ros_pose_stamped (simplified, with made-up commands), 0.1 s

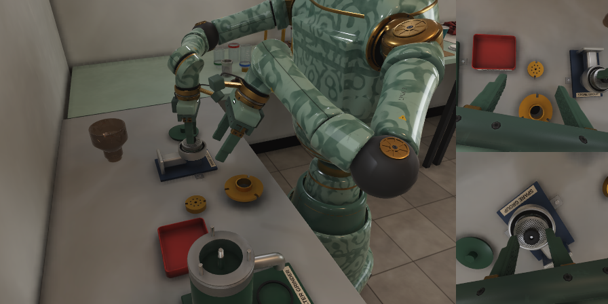R 478 -51 104, 0 0 -100, 35 94 0, 42. L 452 166 198, 49 -10 -87, -19 -98 0, 76. Base. Camera 614 769 604, -24 -79 -56, -96 29 -1
right_pose: {position: {x: 0.4775, y: -0.0506, z: 0.1043}, orientation: {x: 0.175, y: 0.984, z: -0.002, w: 0.001}}
right_gripper: {position: 0.0420}
left_pose: {position: {x: 0.4518, y: 0.1658, z: 0.1983}, orientation: {x: 0.962, y: -0.094, z: 0.256, w: 0.025}}
left_gripper: {position: 0.0760}
base: {forward: 0.0000, left: 0.0000, turn_left: 0.000}

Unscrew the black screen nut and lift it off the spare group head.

right_pose: {position: {x: 0.4781, y: -0.0507, z: 0.0989}, orientation: {x: 0.315, y: 0.949, z: -0.002, w: 0.000}}
left_pose: {position: {x: 0.4519, y: 0.1658, z: 0.1982}, orientation: {x: 0.962, y: -0.095, z: 0.256, w: 0.025}}
